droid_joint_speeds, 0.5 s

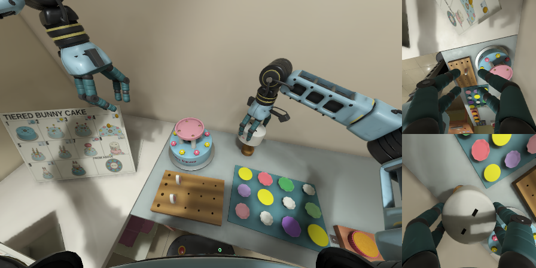R joints 88 48 -80 97 -91 98 100, 498 -212 189, 0 0 -100, -63 77 0, 81, tips 19 -49 132, 19 48 133, -19 49 133, -19 -49 133. L joints 145 47 -126 92 -46 96 10, 443 232 362, -8 -16 -98, 89 -46 0, 29, tips 19 23 131, 19 -22 131, -19 -22 131, -19 23 131. Torso joints 682. Base. Camera 132 -1 579, 66 -1 -75, -1 -100 0

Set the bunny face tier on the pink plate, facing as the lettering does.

[0.13, -0.57, 0.03, -0.36, 0.04, 0.12, -0.45, 0.41, 0.000, 0.000, 0.000, 0.000, 0.000, 0.000, 0.000, 0.000, 0.000, 0.000, 0.000, 0.000, 0.00, 0.00, 0.00, 0.00, 0.00, 0.00, 0.00, 0.74, 0.000, 0.000, 0.000, 0.000, 0.000, 0.000, 0.000, 0.000, 0.000, 0.000, 0.000, 0.000, 0.000, 0.000, 0.000, 0.000]
